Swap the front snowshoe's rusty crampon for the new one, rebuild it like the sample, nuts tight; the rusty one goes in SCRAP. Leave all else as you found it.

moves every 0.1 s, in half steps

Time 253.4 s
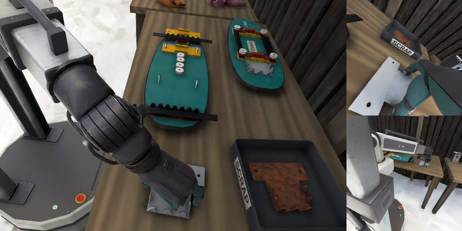C548 R511619298500600500597500476093t515491622i523603619m506605623r491531578l482532570e466562317

Ri500496501m500495500
Ri500496501m500495500
Rt500503500i501500500m500495500
Rt500503500i500501500m500495500
Rt500499500i500503499m500499500
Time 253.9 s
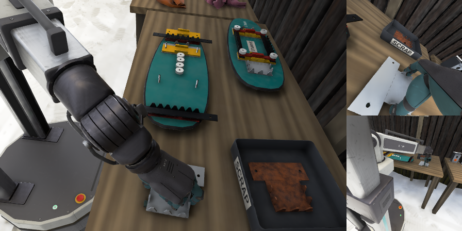C548 R511619298500600500597500476089t515495622i524601620m506598623r491531578l482532570e466562317

Rt500513501i499496501m500493500r500499498l501500499
Rt501528501i499488503m500486501r500499496l501499497
Rt502539497i499483503m499480499l502499496
R502500500t502536497i500481503m499485499r500499496l502499496
R502496500t502537495i500478503m499484498r500499496l502500496
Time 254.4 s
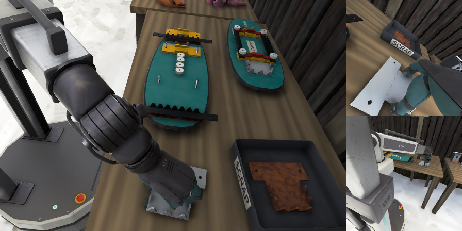C548 R511618298500600500597500476081t515500623i523600620m507592623r492530574l483531565e466562317

R502490500r500499496l501499496
R502484500r500499496l501499496
R500482500m499485499r500499496l500499496
Rt503538496i499481503r500499496
R502496500r500499496
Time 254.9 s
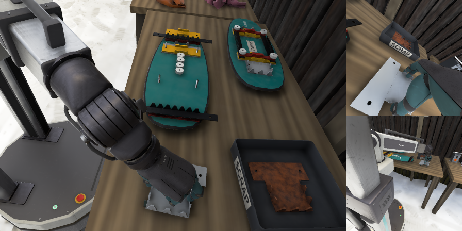C548 R511615298500600500597500476081t515500623i524599621m507591623r492528569l484530559e466559317

Rr500499496l500501499
hold
R502498501
R500484502i499480503r500500497l500501499
R500462502
R503430503
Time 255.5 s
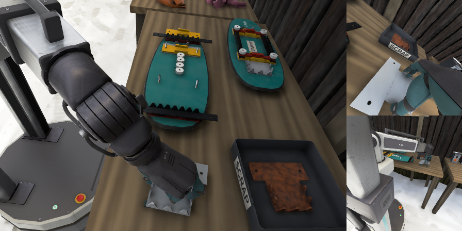C548 R511611298500600500597500476081t515500623i524599621m507591623r492528565l483531557e466556318

R511410512
R538436546500498500500
R569476580502496500500
R583496597502494500500
R583500599502494500500
